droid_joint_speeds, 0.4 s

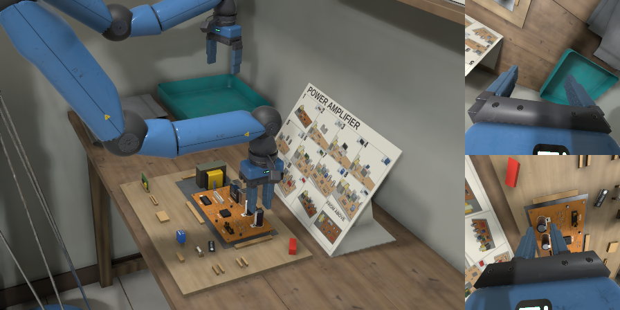R joints 5 23 69 0 -93 -95, 576 -256 85, 0 0 -100, -100 0 0, 31. L joints -3 47 63 0 -110 20, 680 187 276, 0 0 -100, -29 96 0, 94. Torso joints 784. Base. Camera -13 -1243 870, 40 77 -49, 90 -44 4

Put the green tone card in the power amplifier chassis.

[-0.29, -0.32, 0.52, 0.00, -0.20, 0.29, 0.71, 0.00, 0.00, 0.00, 0.00, 0.00, 0.00, 0.00, 0.000, 0.000, 0.000, 0.000]
